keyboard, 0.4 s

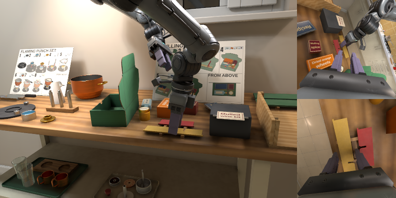R 69 305 658, -17 98 5, 32 1 95, 52. L 58 132 846, 17 56 -81, -65 -55 -52, 28. Base. Camera 336, -2 30 95, 100 6 0

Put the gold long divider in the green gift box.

R> f3
